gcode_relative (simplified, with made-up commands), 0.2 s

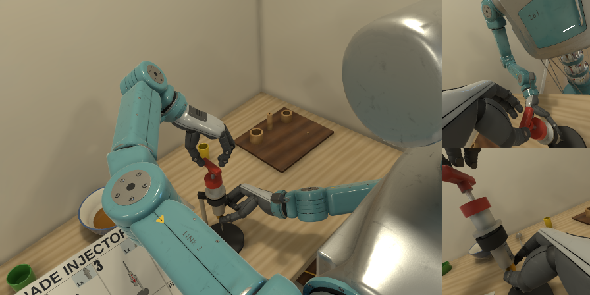R 478 -21 106, 42 80 -42, 89 -46 0, 5, tips 16 33 124, 16 60 125, 6 45 62. L 484 -18 285, -1 0 -100, 67 75 0, 28, tips 15 -26 124, 24 -69 125, 6 -68 125. Base. Camera -16 375 857, 58 -49 -65, -71 -70 -10

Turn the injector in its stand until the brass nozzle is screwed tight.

T1 G91 G1 X0.0 Y0.0 Z0.0 A0.0 B0.0 C0.0 S0.0
T2 G91 G1 X1.1 Y1.4 Z7.4 A-0.2 B-0.4 C21.5 S26.6
T2 M100 (thumb) -0.4 4.0 0.9
T2 M100 (index) 0.0 -1.0 0.5
T2 M100 (middle) 0.0 -2.3 0.8
